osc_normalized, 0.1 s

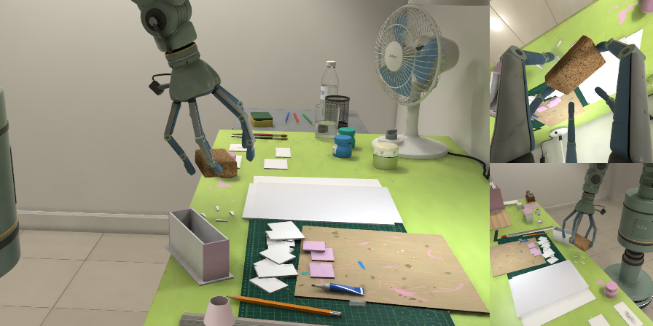R 431 -340 127, 31 -17 -94, 75 -56 35, 110, tips 0 -63 191, 78 -25 191, 36 49 191, -36 49 191, -38 -12 192. Camera -274 -1178 455, 64 71 -29, 74 -67 2

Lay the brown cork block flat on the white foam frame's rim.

[-0.106, -0.099, 0.005, -0.003, 0.001, 0.056, -0.21, 0.000, 0.000, 0.000, 0.000, 0.000, 0.000, 0.000, 0.000, 0.000, 0.000, 0.000, 0.000, 0.000, 0.000, 0.000]
